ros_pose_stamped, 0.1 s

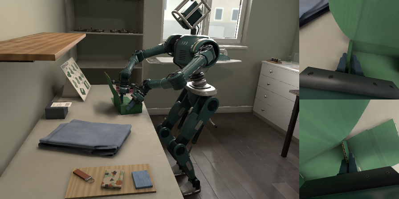R 520 -97 20, 16 -5 -98, -23 -97 1, 2. L 516 97 44, 69 6 -72, 1 -100 -7, 17. Base. Camera 856 1467 600, -32 -89 -33, -95 32 4
right_pose: {position: {x: 0.5199, y: -0.0967, z: 0.0202}, orientation: {x: 0.990, y: -0.113, z: 0.085, w: 0.017}}
right_gripper: {position: 0.0022}
left_pose: {position: {x: 0.5158, y: 0.0970, z: 0.0443}, orientation: {x: -0.928, y: 0.008, z: -0.372, w: 0.037}}
left_gripper: {position: 0.0172}
base: {forward: 0.0000, left: 0.0000, turn_left: 0.000}

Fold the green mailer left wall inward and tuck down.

right_pose: {position: {x: 0.5183, y: -0.0965, z: 0.0170}, orientation: {x: 0.990, y: -0.110, z: 0.081, w: 0.028}}
right_gripper: {position: 0.0000}
left_pose: {position: {x: 0.5165, y: 0.1000, z: 0.0424}, orientation: {x: -0.929, y: -0.005, z: -0.369, w: 0.028}}
left_gripper: {position: 0.0096}
base: {forward: 0.0000, left: -0.0001, turn_left: 0.000}
